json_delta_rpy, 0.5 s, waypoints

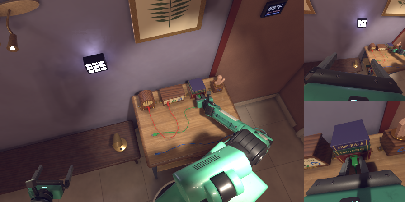R 525 -566 870, 73 -34 -59, -43 -90 -1, 29. L 501 366 1445, 68 -52 -53, -64 -76 -8, 110. Base. Camera 91 154 2381, 37 -26 -89, -64 -77 -5

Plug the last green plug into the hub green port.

{"right": {"position": {"x": -13.7, "y": 8.8, "z": 18.3}, "rotation": {"roll": 0.1, "pitch": 0.3, "yaw": -0.3}}, "left": {"position": {"x": -0.1, "y": 0.8, "z": -0.2}}, "base": {"forward": -0.2, "left": -0.2, "turn_left": 0.0}}
